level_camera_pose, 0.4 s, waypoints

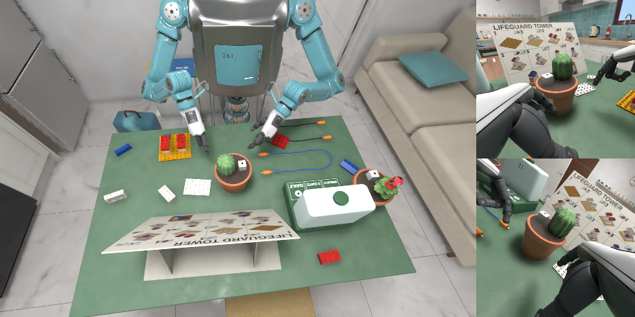R -117 659 480, 15 99 0, 24 -3 -97, 68, tips 16 -10 124, 16 103 124, 6 43 74. L 59 659 496, -61 79 9, 14 0 99, 46, tips 15 -5 124, 15 -89 125, 6 -43 74. Base. Camera 756, 1 85 52, 100 -1 0
R471665370515599500524497403068t500500500i500500500m500500500 L515665374439579509514500599046t500500500i500500500m500500500 B500500500

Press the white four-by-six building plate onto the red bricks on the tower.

R466668356516599501514498401042t500517495i500481492
